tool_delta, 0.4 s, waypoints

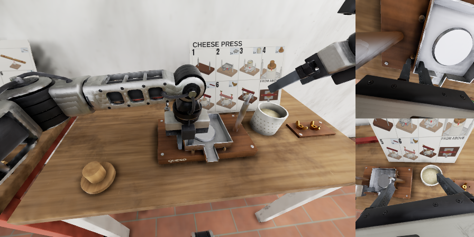R 299 166 318, -21 82 54, 93 0 36, 110. L 22 339 249, 0 100 0, 100 0 10, 20. Base. Head -6 43. Camera 391, 0 68 74, 100 0 0

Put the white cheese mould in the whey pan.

R485521537484499523500 L503486459500503501500 B500500500
